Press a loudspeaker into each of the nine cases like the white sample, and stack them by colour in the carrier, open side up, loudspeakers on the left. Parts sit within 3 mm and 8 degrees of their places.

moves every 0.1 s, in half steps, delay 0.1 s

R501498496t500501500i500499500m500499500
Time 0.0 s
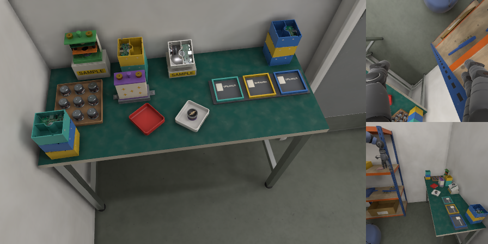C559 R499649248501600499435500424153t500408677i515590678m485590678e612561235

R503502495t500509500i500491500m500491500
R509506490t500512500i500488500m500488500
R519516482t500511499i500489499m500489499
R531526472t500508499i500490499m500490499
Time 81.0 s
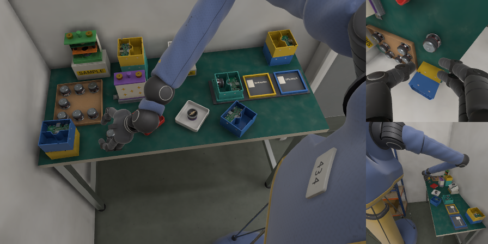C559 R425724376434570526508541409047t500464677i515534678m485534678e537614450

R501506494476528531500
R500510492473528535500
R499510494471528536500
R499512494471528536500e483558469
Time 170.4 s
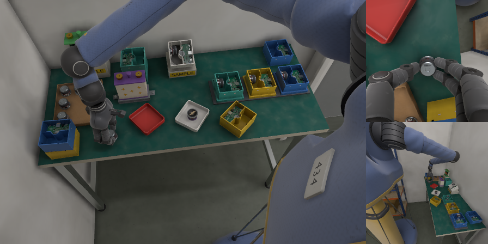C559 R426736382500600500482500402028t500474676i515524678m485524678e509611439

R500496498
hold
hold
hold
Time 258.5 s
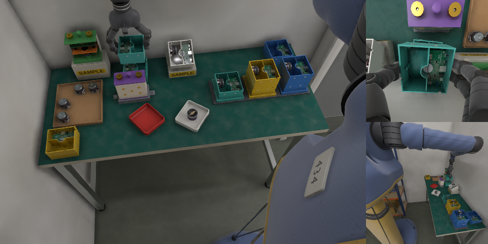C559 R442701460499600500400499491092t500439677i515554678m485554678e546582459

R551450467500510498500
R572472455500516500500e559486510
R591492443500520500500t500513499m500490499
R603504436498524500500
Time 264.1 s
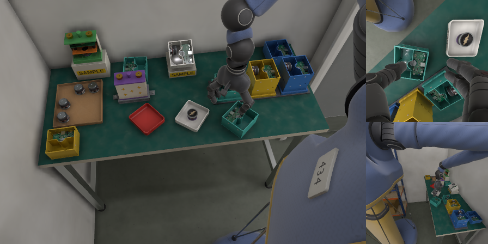C559 R532712401500600499416500555082t500445677i515549678m485549678e609573458

R383438526502468500500t500511500i500488500m500488500
R381444525502468500500t500512500i500488500m500488500e422508517
R381448527502466500500t500512500i500494500m500494500
R369452531502462500500t500512500i500495500m500495500
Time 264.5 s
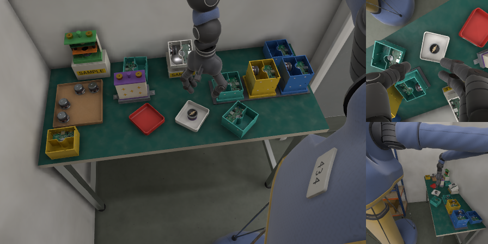C559 R509700407500600499406500535057t500455677i515535678m485535678e594577461

R367458530500464498500t500502499i500497499m500497499
R374472528500466498500t500505499i500494499m500494499
R374476528502464500500t500502500i500499500m500499500e398502498
R374484528501464502500t500507499i500497499m500497499e400498495
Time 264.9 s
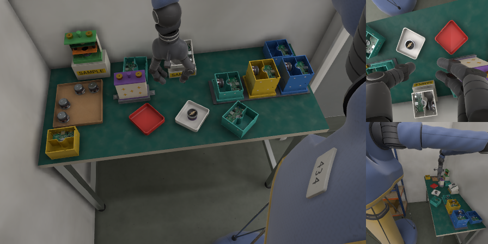C559 R481692414501600499400501509044t500464676i515530678m485530678e572578462

R372490527501464502500t500502500i500502500m500502500
R374500530502464500500
R374508530504464501500
R374516530503466503500e396508478
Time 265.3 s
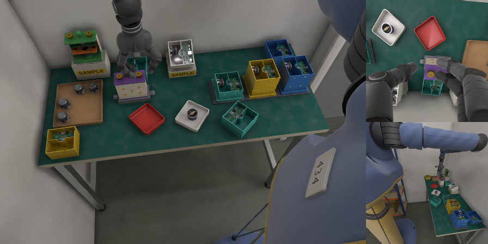C559 R454690420501600499402501482039t500468676i515529677m485529677e550579460

R376522528501466502500e396508471
R378530529501466502500e393496467
R381538527503466503500e388494459
R382546528503466503500e389510455
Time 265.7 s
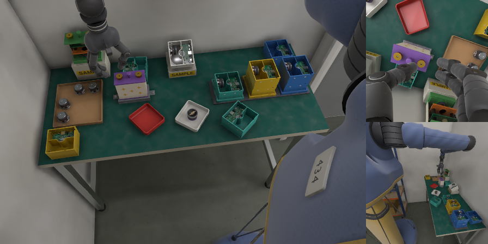C559 R427695426501600499409501458040t500468676i515530678m485530678e527579454

R382548528503466503500e389522447
R388558529501468502500e393532440
R391558528501470502500
R411570522503474503500
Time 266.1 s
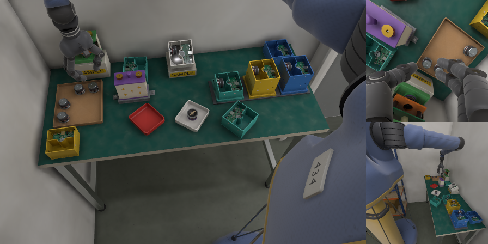C559 R402706432501600499422500437040t500468676i515530678m485530678e503582443

R430570516503480503500
R458564511503486503500
R478554505
R495540503503498503500
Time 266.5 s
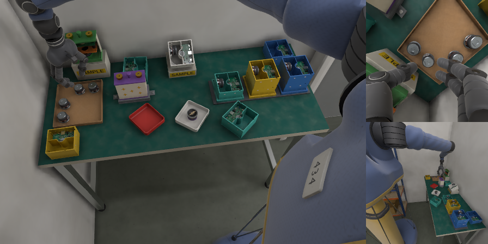C559 R386720435501600499433500426040t500468676i515530678m485530678e486590429

R502524500
hold
hold
hold
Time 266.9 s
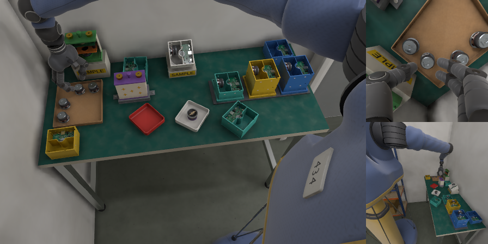C559 R385727436501600500434500425040t500468676i515530678m485530678e484594427

hold
hold
R505498497
hold
R504496499
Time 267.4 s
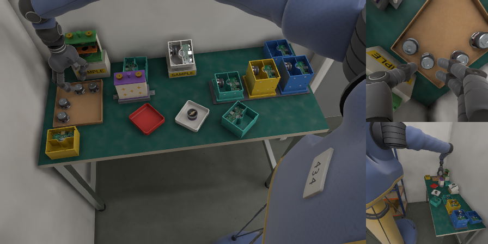C559 R385727436500600500434500425040t500468676i515530678m485530678e484594427

hold
hold
hold
R501504496
R500514498
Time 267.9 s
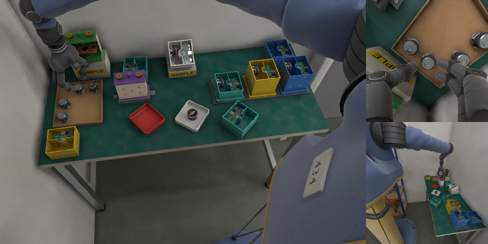C559 R385727436500600500434500425040t500468676i515530678m485530678e484594427

R502528499
R502532500
R502526499
R500516498
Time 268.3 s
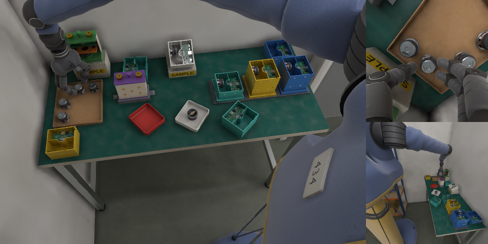C559 R385733436501600500434500425040t500468676i515530678m485530678e483597425

R501506496
hold
hold
hold
hold
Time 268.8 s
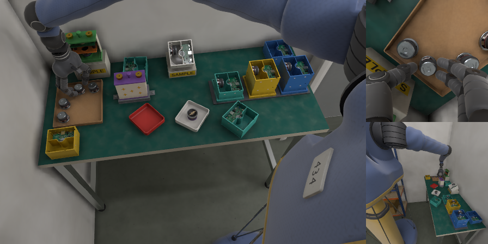C559 R385735436500600500434500425040t500468676i515530678m485530678e483599424

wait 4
Rt500507501i500493501m500493501
Rt500501500i500500501m500500501
Rt500504499i500497499m500497499
Rt500505500i500494500m500494500
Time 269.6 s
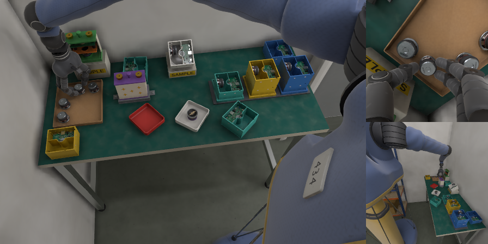C559 R385735436500600500434500425034t500471676i515528678m485528678e482599424

Rt500504500i500495500m500495500
Rt500499500i500501500m500501500
Rt500503499i500498499m500499499
Rt500507498i500495498m500496498
Rt500510497i500493498m500493498
hold
R501490496t500509497i500492498m500492498
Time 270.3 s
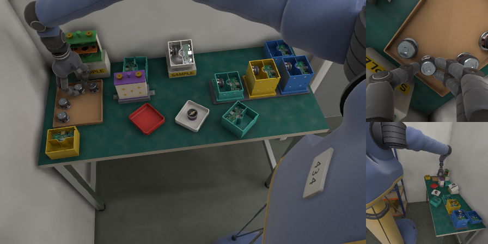C559 R385735436500600500434500425029t500474676i515526678m485525678e482599424

R501480496
R506466493500502500500e499484504
R512452484500506500500m500493498e509476512
R524446467500516500500e525476524
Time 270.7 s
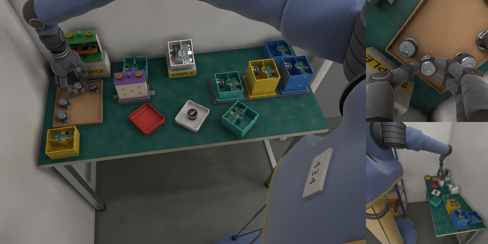C559 R385732436500600500433500426029t500474676i515525678m485525678e483597426

R540446446500528502500e539482536
R559462424498538500500e549496538
R570476405498546500500e551508535
R577494393498552500500e547520528
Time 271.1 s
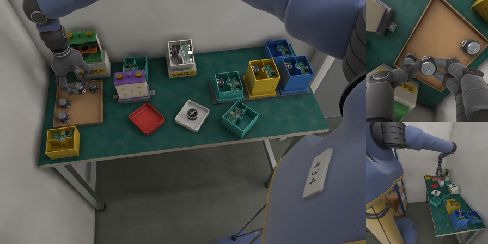C559 R392722426499600501421500439029t500474676i515525678m485525678e493591435

R580504389498554500500e544526523
R579514391498554500500e536532515
R579524391498554500500e529538509
R574532396496552499500e522538503
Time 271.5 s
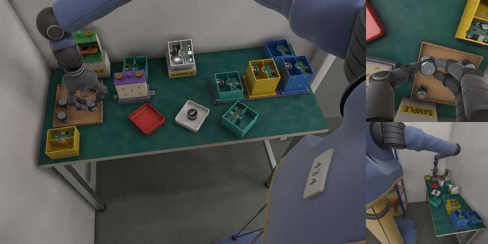C559 R409723404499600501404499473029t500474676i515525678m485525678e503595441

R567540407496546499500
R554540427498538500500
R541540446498528500500
R524532467498516500500
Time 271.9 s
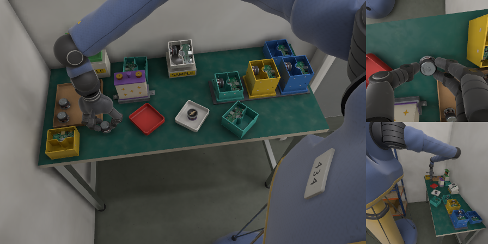C559 R423731386499600500400499507029t500474676i515525678m485525678e507603441

R512522484
R503510495
R500502498500500500500
hold
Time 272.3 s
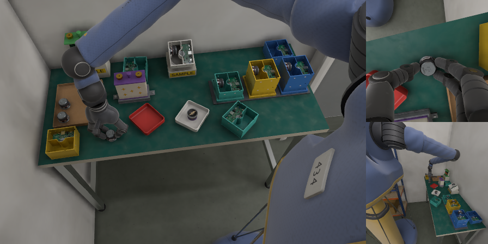C559 R426736382500600500401500514028t500474676i515525678m485525678e507607440

hold
Rt500504499i500496499m500497499
R500498498t500501500i500499500m500499500
Rt500499500i500502500m500502500
R503494497t500498500i500503500m500503500
R503488497t500496500i500504500m500504500
R501478496501498502500t500493500i500507500m500507500
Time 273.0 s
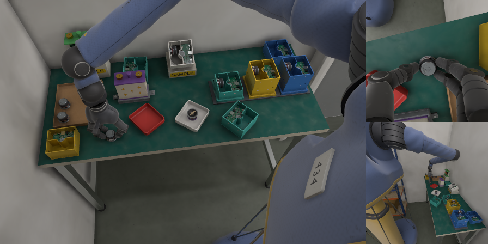C559 R426736381500600500401500514033t500472676i515528678m485527678e507607440

R501466496504490507500
R501456494507482516500t500496500
R502454490511472525500e541476528
R503460486517462533500e548480530
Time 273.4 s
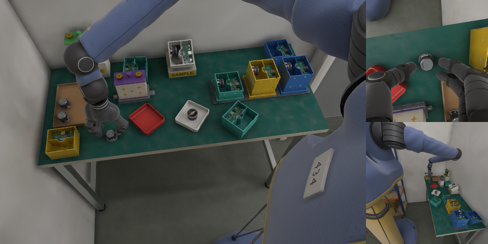C559 R426729381491600503400491505046t500465676i515534678m485533678e510605442

R503470486524454538500t500499500e555490527
R502480484528452539500
R502488484530454538500
R503494486533460534500
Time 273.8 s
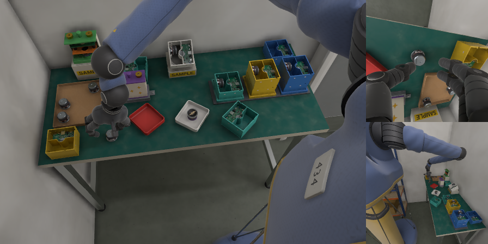C559 R425723379463592512410468469047t500465676i515534678m485534678e520602448

R505498489530466530500
R502500490525474524500
R502504492524478522500e533508508
R502504492522480520500e530512505
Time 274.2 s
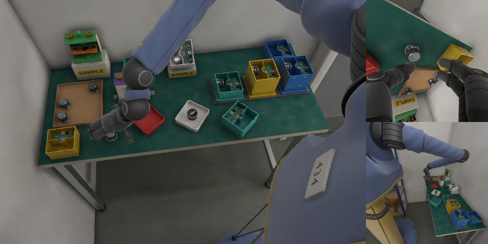C559 R424723377443580518427461443047t500464676i515534678m485534678e530605451

R502506492523480518500e534524504
R504508493521482517500e525532498
R501508494521484517500e506528493
R501508494523486518500e493532488
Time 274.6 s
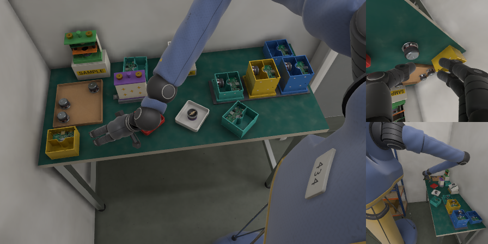C559 R425724376431569521440463429047t500464676i515534678m485534678e534609451

R499510494523486518500e490542483
R499512494524486518500e489554477
R499512494526486519500e490568471
R502514492528486519500e494578466
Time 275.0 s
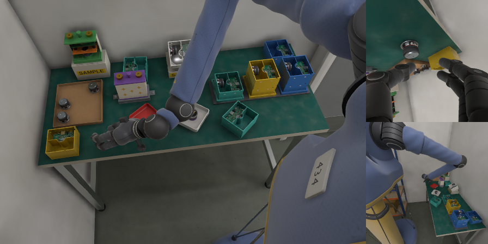C559 R424726375422558524452470418047t500464676i515534678m485534678e533617448

R501516494527488517500e500574467
R499512494523492516500e501564469
R499506494516496510500e501542480
R501502496
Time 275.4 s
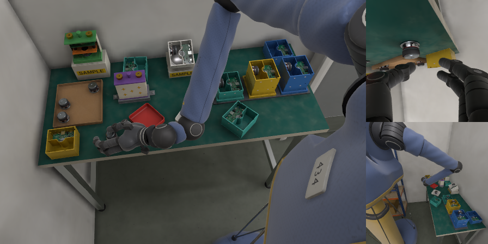C559 R424729374415546526462480410047t500464676i515534678m485534678e532630442

hold
hold
hold
hold
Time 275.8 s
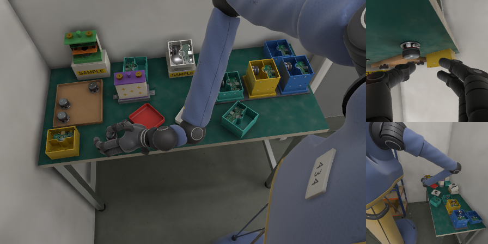C559 R424729374414544527462481410047t500464676i515534678m485534678e532633440

Rt500488501i500495501m500494501
Rt500487501i500490497m500494500
Rt500487501i500490498m500494500
Rt500487500i500490497
Rt500487500i500490497
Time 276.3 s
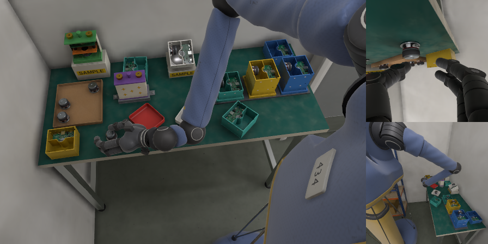C559 R424729374414544527462481410053t500452677i515526676m485528678e532634440

Rt500487499i500490497
Ri500491497
Ri500492497
Ri500492497
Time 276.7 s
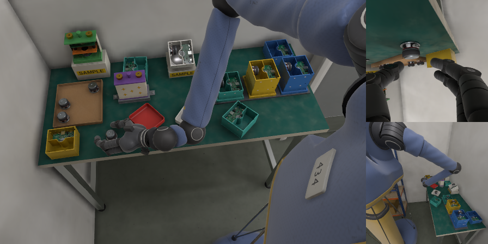C559 R424729374414544527462481410061t500437677i515515673m485527678e532634440

Ri500493498
Ri500493498
Ri500493498
Ri500493498
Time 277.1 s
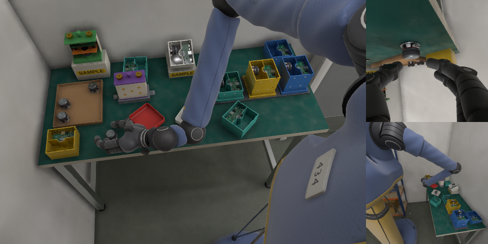C559 R424729374414544527462481410058t500436677i515506670m485527678e532634440

R500504498i500493498
R502510499500498502500i500495498
R503520497
R502526499i500498499
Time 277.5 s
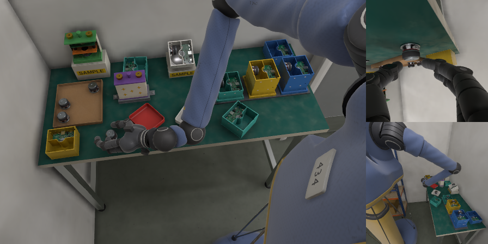C559 R424730374414544527462480410054t500436677i515498668m485527678e532634440

R502522499
R502514499
hold
hold
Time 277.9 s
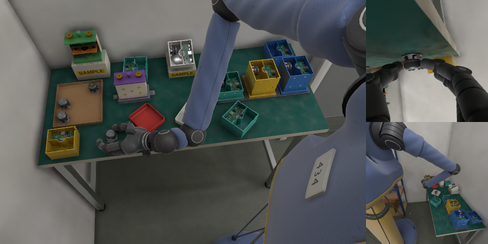C559 R424736374414543526463480409053t500436677i515496667m485527678e532637438

hold
Rt500512500
hold
hold
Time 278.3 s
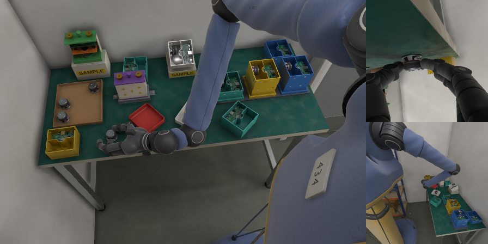C559 R424736374414543526463480409047t500442677i515496667m485527678e532637438

Rt500508500
Rt500510499i500497499
Rt500512499i500495498
Rt500512499i500492496
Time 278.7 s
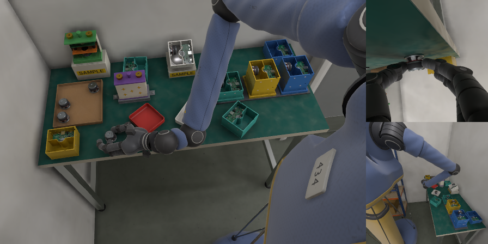C559 R424736374414543526463480409043t500447676i515499669m485527678e532637438

Rt500512499
R500498498t500511500
hold
hold
R502490499
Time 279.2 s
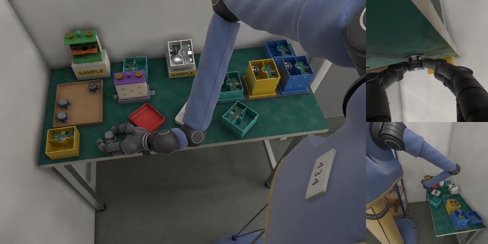C559 R424736374414543526463480409042t500449677i515500670m485527678e532637438

R504480499
R516468500497500497500e513468522
R533462502492500492500
R554456505485500486500
